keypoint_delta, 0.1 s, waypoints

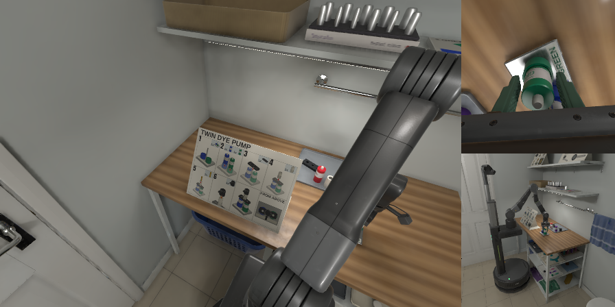R 461 718 399, 0 100 0, -74 0 -68, 50. Base. Head 29 43. Camera 781, 0 68 73, 100 0 0

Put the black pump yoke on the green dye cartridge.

R486428527503500504496500499 B500500500 E502498
